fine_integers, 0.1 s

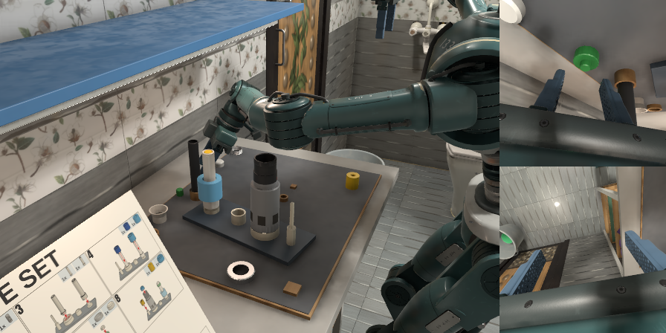R 309 -298 1191, 0 0 -100, 0 100 0, 110. L 634 160 909, 42 31 -85, -60 80 0, 49. Base. Camera 67 1016 1427, 40 -79 -46, -89 -45 -1
30915,-29779,119076,0,31412,-3,11000,63441,15999,90933,-8194,24708,2329,4871,0,0,0

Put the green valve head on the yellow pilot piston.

30910,-29772,119070,2,31415,2,11000,63425,16043,90475,-8175,24707,2310,4871,3,0,1
